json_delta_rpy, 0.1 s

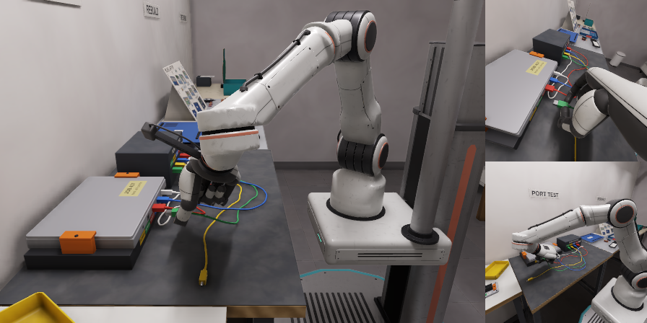R 526 292 55, 37 -6 -93, -8 -100 3, 1, tips 25 50 154, 26 81 157, 9 64 89, -14 61 80, -31 59 72. Base. Camera 404 935 417, 0 -94 -35, -100 0 0

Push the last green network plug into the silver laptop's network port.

{"arm": {"position": {"x": 7.1, "y": -3.8, "z": -5.8}, "grip": 0.00}}
